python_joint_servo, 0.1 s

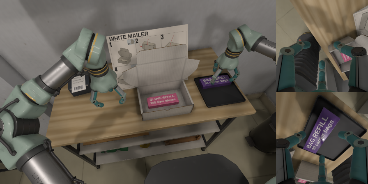R joints 99 41 -98 72 -118 108 -4, 593 -318 72, 0 0 -100, -100 0 0, 94, tips 0 -55 147, 48 28 147, -48 27 146. L joints 110 44 -83 102 -122 136 10, 461 229 224, 0 0 -100, 100 0 0, 70, tips 0 43 147, 37 -21 147, -37 -21 147. Torso joints 296. Base. Camera 118 131 695, 60 -2 -80, -14 -99 -8
right.servo_j([1.720, 0.714, -1.717, 1.251, -2.052, 1.891, -0.078])
right.gripper.move(0.094)
right.move_thumb(0.000, -0.055, 0.147)
right.move_index(0.048, 0.028, 0.147)
right.move_middle(-0.048, 0.027, 0.146)
left.servo_j([1.923, 0.761, -1.448, 1.776, -2.137, 2.379, 0.183])
left.gripper.move(0.070)
left.move_thumb(0.000, 0.043, 0.147)
left.move_index(0.037, -0.021, 0.147)
left.move_middle(-0.037, -0.021, 0.147)
torso.move(0.296)
base.move(0.000, 0.000, 0.000)

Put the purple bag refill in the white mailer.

right.servo_j([1.659, 0.720, -1.705, 1.259, -2.059, 1.832, -0.044])
right.gripper.move(0.075)
right.move_thumb(0.000, -0.047, 0.147)
right.move_index(0.038, 0.022, 0.147)
right.move_middle(-0.037, 0.021, 0.146)
left.move_index(0.038, -0.022, 0.147)
left.move_middle(-0.038, -0.022, 0.147)
